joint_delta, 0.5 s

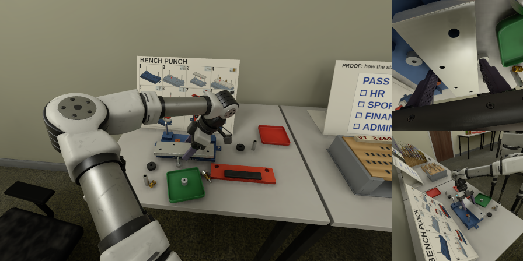R joints -49 111 100 108 90 101 33, 714 76 39, -1 52 -86, -100 -1 0, 70. Torso joints 493. Base. Head 5 40. Camera 255 7 515, 76 6 -64, 8 -100 0

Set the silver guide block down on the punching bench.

R501500500498499501502475 B500500500 E500500
